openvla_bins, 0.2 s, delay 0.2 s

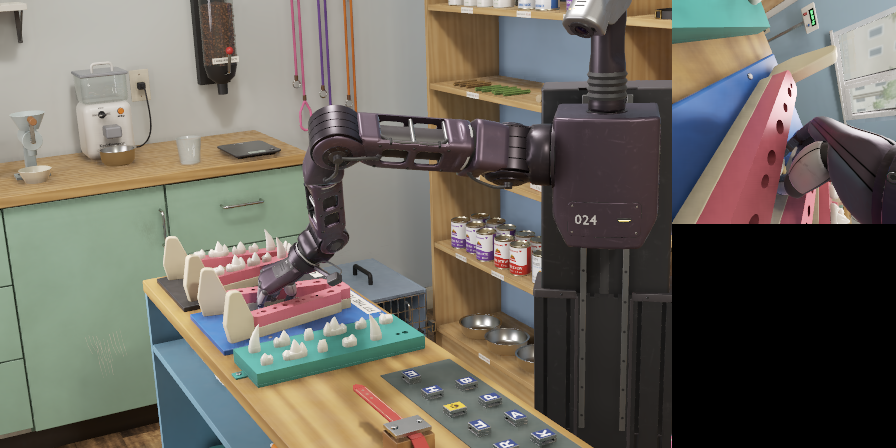R -120 166 1959, -11 72 68, -95 14 -29, 16, tips 12 20 105, 13 60 105, 5 37 62, -8 34 55, -18 33 50. Base. Camera 712, -5 -96 -27

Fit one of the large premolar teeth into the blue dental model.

127 112 123 128 128 128 1 128 128 128 128 128 128 128 128 127 128 128 127 128 128 127 128 128 128
